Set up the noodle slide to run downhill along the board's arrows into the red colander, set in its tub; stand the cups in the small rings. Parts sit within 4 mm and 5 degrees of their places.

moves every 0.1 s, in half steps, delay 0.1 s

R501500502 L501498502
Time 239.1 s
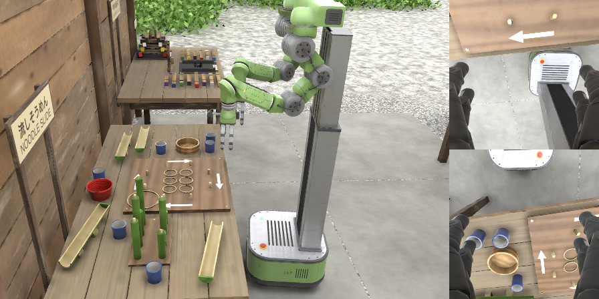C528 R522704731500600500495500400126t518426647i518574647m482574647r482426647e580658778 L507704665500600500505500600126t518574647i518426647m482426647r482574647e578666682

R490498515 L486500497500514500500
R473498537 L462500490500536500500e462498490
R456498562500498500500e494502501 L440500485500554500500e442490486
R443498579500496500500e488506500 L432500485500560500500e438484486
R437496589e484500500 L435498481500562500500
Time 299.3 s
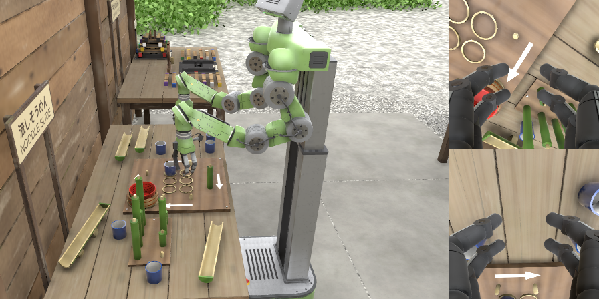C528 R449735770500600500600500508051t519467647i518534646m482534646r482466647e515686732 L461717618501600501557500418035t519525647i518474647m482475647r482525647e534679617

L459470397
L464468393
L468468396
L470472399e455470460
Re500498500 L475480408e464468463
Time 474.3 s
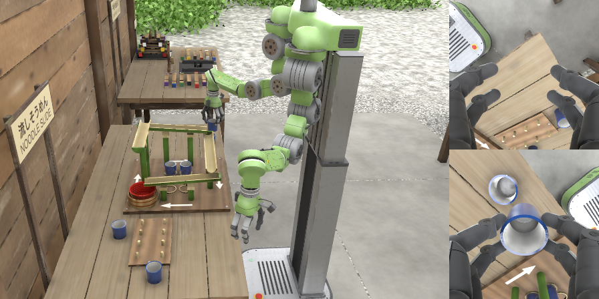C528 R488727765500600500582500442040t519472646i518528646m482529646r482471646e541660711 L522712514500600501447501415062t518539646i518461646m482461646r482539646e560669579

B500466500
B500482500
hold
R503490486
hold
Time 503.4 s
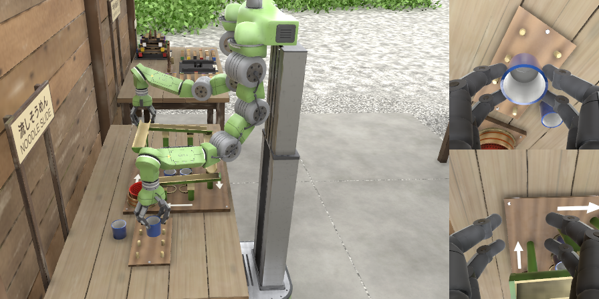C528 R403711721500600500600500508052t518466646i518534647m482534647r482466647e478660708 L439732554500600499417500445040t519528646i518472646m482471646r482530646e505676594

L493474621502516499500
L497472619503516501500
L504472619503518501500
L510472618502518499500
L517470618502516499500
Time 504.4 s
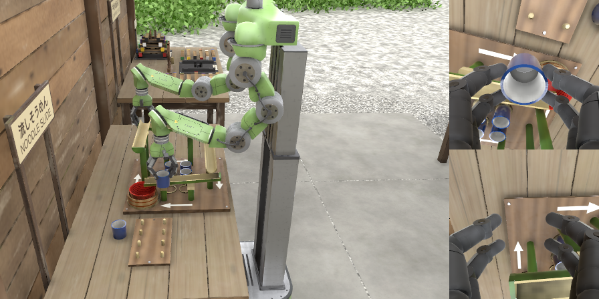C528 R403711721500600500600500508052t518466646i518534647m482534647r482466647e478660708 L441718614500600499404499471040t519528646i518472646m482471646r482530646e517671604

L503492617502514499500
L502500611502514499500
L499514594502514499500
L498532574503514501500
L501558548503512501500
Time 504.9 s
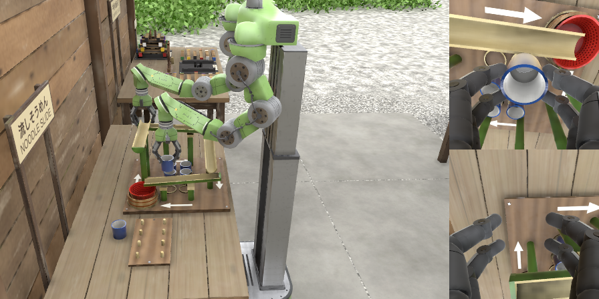C528 R403711721500600500600500508052t518466646i518534647m482534647r482466647e478660708 L442716640500600499402500482040t519528646i518472646m482471646r482530646e510669609

L503578528503510501500i501511498m501512497r501487497
L503588512503508501500
L502586503503506501500i501511498m501512497r501487497
L502572499i501511497m501512497r501487497
L502554496i501511497m501512497r501487497
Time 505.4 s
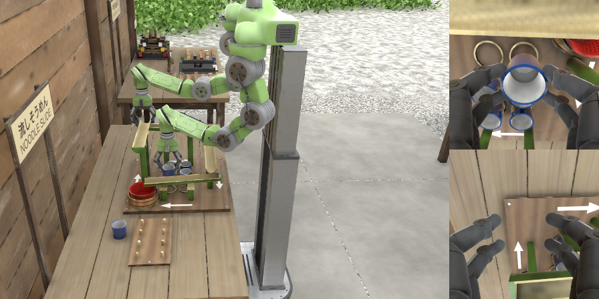C528 R403711721500600500600500508052t518466646i518534646m482534647r482466647e478660708 L442736649500600500400500491040t519528646i518472646m482471646r482530646e508675611

R502498499 L503530498i501511497m501512497r501487497
Li501511498m501512497r501487497
Li501511498m501512497r501487497
Li501511497m501512497r501487497
Li501511497m501512497r501487497
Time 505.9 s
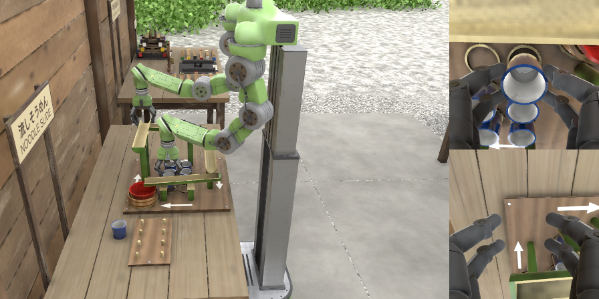C528 R403711721500600500600500508052t518466646i518534647m482534647r482466647e478660708 L442743649500600500400500492040t519528646i518472646m482471646r482530646e509677610

Li502511497m501512497r501487497
L501498497i502511497m502512497r502487497
Li502511497m502512497r502487497
L502498496i502511497m502512497r502487497
Li502511497m502512497r502487497
Li502511497m502512497r502487497
Li502511497m502512497r502487497
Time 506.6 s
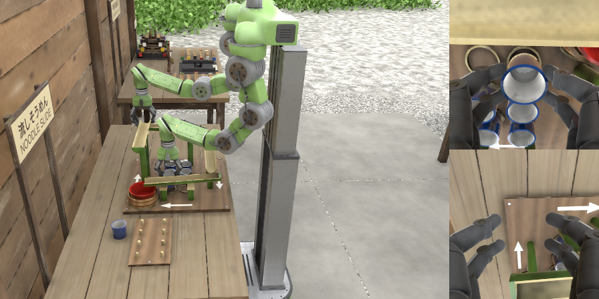C528 R403711721500600500600500508052t518466646i518534647m482534647r482466647e478660708 L442743649500600500400500492040t519528646i518472646m482471646r482530646e509677610

L502504499i502511498m502512497r502487497
L502516499i502511498m502512497r502487497
L503524498i502511497m502512497r502487497
L503526498i502511497m502512497r502487497
L503524498i502511497m502512497r502487497
L502516499t499493499i502511497m502512497r502487497
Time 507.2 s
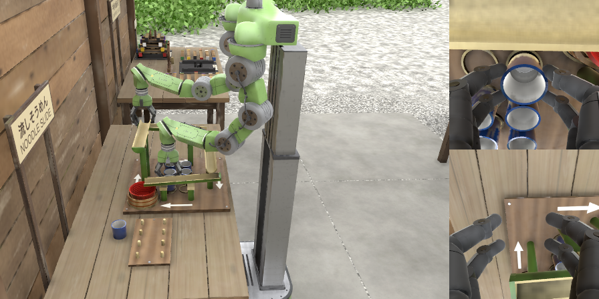C528 R403711721500600500600500508052t518466646i518534647m482534647r482466647e478660708 L442747648500600500400500492040t519528646i518472646m482471646r482530646e509678610

L502510499i502511497m502512497r502487497
Li502511497m502512497r502487497
Li502510497m502512497r502487497
Li502510497m502512497r502487497
Li502510498m502512497r502487497
Lt500496499i501505499m501506499r501493499
Lt500501500i500501500m500501500r500500501
Li500499500m500499500r500501500
Lt500502500i500499500m500499500r500501500
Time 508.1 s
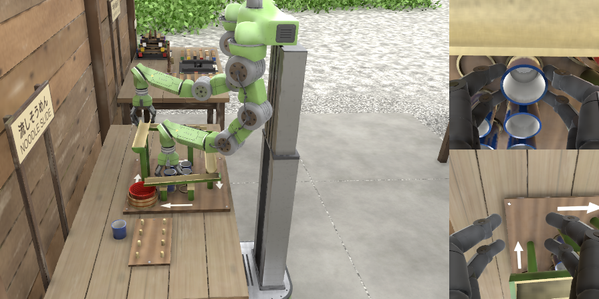C528 R403711721500600500600500508052t518466646i518534647m482534647r482466647e478660708 L442750648500600500400500492042t518530646i518471646m482470646r482531647e509678610

Lt500502500i500498500m500498500r500502499
Lt500503500i500497500m500497500r500503500
hold
Li500498500r500501500
Lt500501500i500498500
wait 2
L502472499t500506500i500494500m500494500r500506500
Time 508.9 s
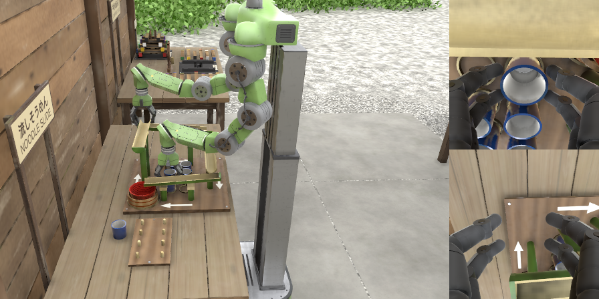C528 R403711721500600500600500508052t518466646i518534647m482534647r482466647e478660708 L442750648500600500400500492050t518533646i518467646m482467646r482534646e509678610

L501442497t500511500i500488500m500488500r500511500
L498418497500498500500t500511500i500488500m500488500r500511500
L499414487499492498500
L499422471499486498500
L499438452500480500500
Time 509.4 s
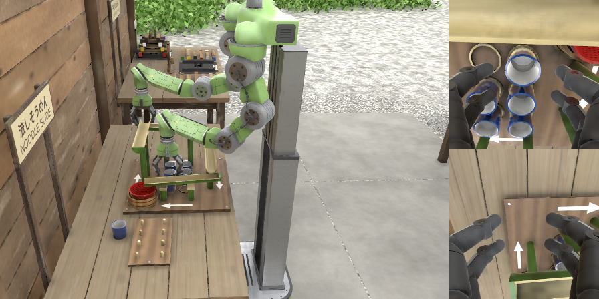C528 R403711721500600500600500508052t518466646i518534646m482534647r482466647e478660708 L442736647500600500401500489074t518545646i518455646m482455646r482544646e509675610

L501458427500476500500
L501472406499474498500
L498486389499474498500
L492494386500474500500
L480500386498476501500
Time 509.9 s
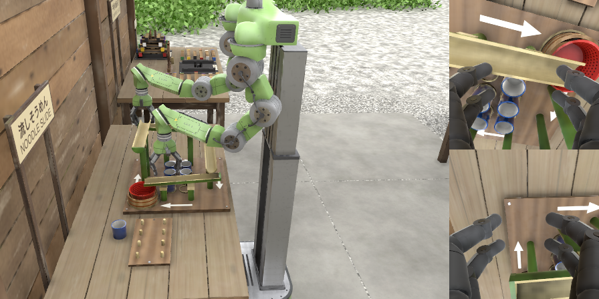C528 R403711721500600500600500508052t518466646i518534647m482534647r482466647e478660708 L441725628500600501405500469076t518546646i518454646m482454646r482545646e514672605

Re498498501 L466502390497478499500e475510494
L449506396497478499500
L435508404498478501500
L425508410498478501500
L421510415498480501500
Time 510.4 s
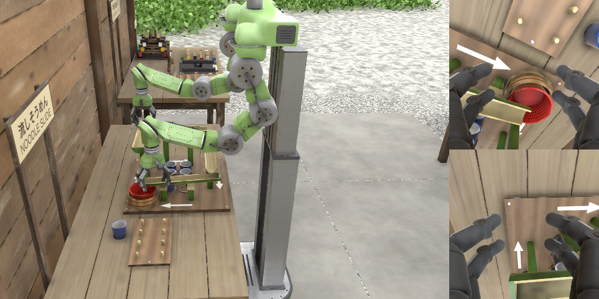C528 R403711721500600500600500508052t518466646i518534646m482534647r482466647e478660708 L433726603500600501412501452076t518546646i518454646m482454646r482545646e507674603

L417512417498480501500
L416516420497480502500
L422524428497480502500
L428530438498482501500
L443538452499486503500
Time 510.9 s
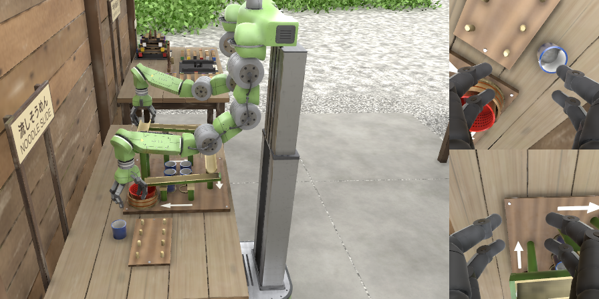C528 R403711721500600500600500508052t518466646i518534647m482534647r482466647e479660708 L411731580501600500424501435076t518546646i518454646m482454646r482546646e486670596

L459544466499490503500
L480548482
L491542494
L500526500
hold
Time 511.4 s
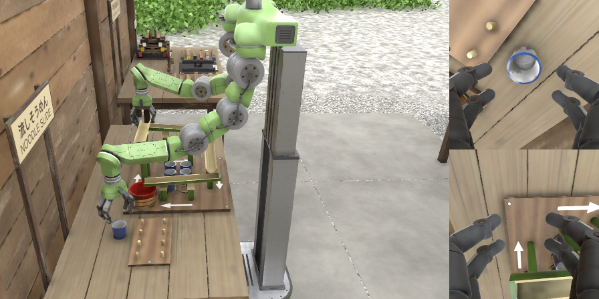C528 R403711721500600500600500508052t518466646i518534647m482534647r482466647e479660708 L401741572501600501429501430076t518546646i518454646m482454646r482546646e475668591

hold
L501500502498500501500
hold
hold
L503516501t500497500i500504500m500503500r500497500
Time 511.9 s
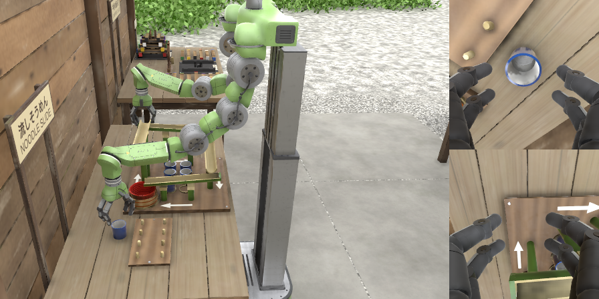C528 R403711721500600500600500508052t518466646i518534647m482534647r482466647e479660708 L401743572500600500429500430076t518546646i518454646m482454646r482546646e475668592

L504536502t500494500i500506500m500506500r500495500
L504544502r500495500
L503538501t500495500i500505500m500505500r500495500
L502528499t500495500i500505500m500505500r500495500
L503522501t500495500i500505500m500505500r500495500
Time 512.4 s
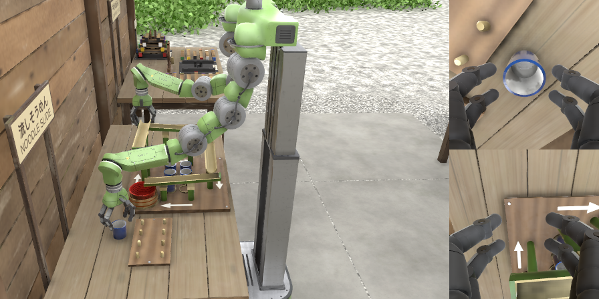C528 R403711721500600500600500508052t518466646i518534647m482534647r482466647e479660708 L401751572500600500429500430064t518540646i518460646m482460646r482541646e474669591

L503510501t500495500i500505500m500505500r500495500
Lt500495500i500505500m500505500r500495500
Lt500495500i500505500m500505500r500495500
Lt500496500i500504500m500505500r500495500
Lt500495500i500504500m500504500r500495500
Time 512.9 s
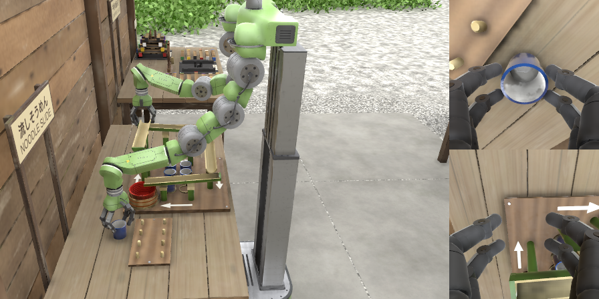C528 R403711721500600500600500508052t518466646i518534647m482534647r482466647e479660708 L401754572500600500429500430049t518532646i518467646m482467646r482533646e473669591

Lt500495500i500504500m500505500r500495500
Lt500501500i500504500m500499500r500495500
Lt500499500i500502500m500502500r500498500
Lt500495499i500507499m500508499r500494499
Lt500490498i500512497m500513497r500488497
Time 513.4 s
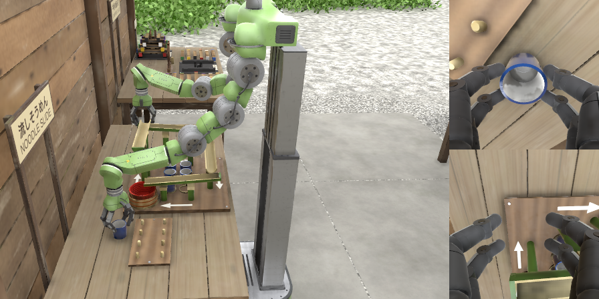C528 R403711721500600500600500508052t518466646i518534647m482534647r482466647e479660708 L401754572500600500429500430044t518530647i518470646m482469647r482529647e473669591

L503494501t500490497i500514496m500514496r500486496
L503472501i500513497m500513497
L508446505
L523430519500504500500
L543428537500508500500
